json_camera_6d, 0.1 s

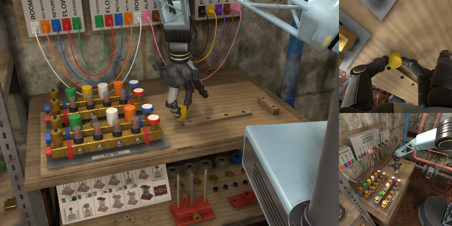R 41 -17 1232, 5 85 52, 54 -46 70, 27, tips 0 -28 175, 30 116 164, 0 23 178, -30 114 166. Camera 630, -2 -88 -48
{"arm": {"position": [0.041, -0.017, 1.232], "rotation": [-0.842, -0.248, 0.479, 0.537, -0.464, 0.704], "gripper": 0.027, "thumb": [0.000, -0.028, 0.175], "index": [0.030, 0.116, 0.164], "middle": [0.000, 0.023, 0.178], "ring": [-0.030, 0.114, 0.166]}}

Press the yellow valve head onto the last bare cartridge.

{"arm": {"position": [0.041, -0.017, 1.231], "rotation": [-0.842, -0.249, 0.479, 0.538, -0.464, 0.704], "gripper": 0.013, "thumb": [0.000, 0.006, 0.160], "index": [0.030, 0.110, 0.169], "middle": [0.000, -0.026, 0.148], "ring": [-0.030, 0.110, 0.169]}}
